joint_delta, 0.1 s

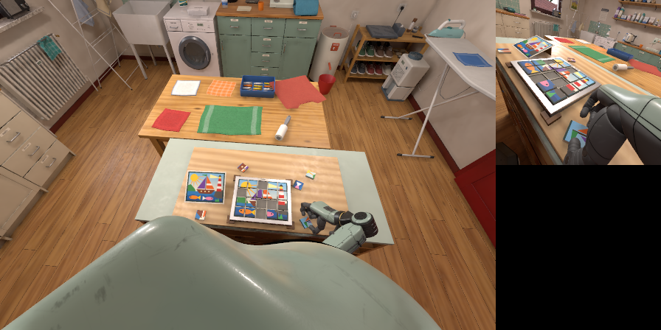R joints 11 9 85 41 -101 -66, 473 69 36, -32 13 -94, 39 92 0, 29, tips 22 23 129, 22 89 130, 8 53 89, -13 48 80. Torso joints 744. Base. Head 46 55. Camera 80 52 912, 39 41 -82, 72 -69 0

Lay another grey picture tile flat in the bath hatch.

R500501490498506494501t500499500i500500500m500500499r500500500 B500500500 E500500
